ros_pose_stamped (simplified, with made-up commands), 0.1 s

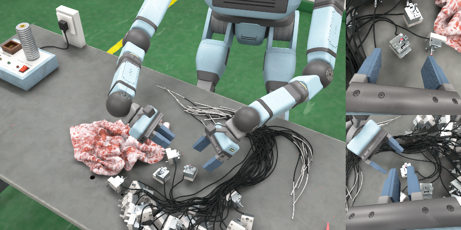R 834 -138 155, 16 85 -50, 97 -24 -9, 16. L 807 -33 75, 43 -63 -64, -83 -56 0, 73. Camera 1585 116 1041, -68 -21 -70, -26 97 -4
right_pose: {position: {x: 0.8342, y: -0.1377, z: 0.1549}, orientation: {x: -0.694, y: -0.517, z: -0.369, w: 0.338}}
right_gripper: {position: 0.0158}
left_pose: {position: {x: 0.8066, y: -0.0335, z: 0.0752}, orientation: {x: 0.800, y: -0.424, z: 0.375, w: 0.197}}
left_gripper: {position: 0.0730}

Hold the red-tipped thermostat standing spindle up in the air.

right_pose: {position: {x: 0.8341, y: -0.1381, z: 0.1546}, orientation: {x: -0.695, y: -0.516, z: -0.370, w: 0.338}}
left_pose: {position: {x: 0.8072, y: -0.0333, z: 0.0746}, orientation: {x: 0.801, y: -0.424, z: 0.375, w: 0.197}}
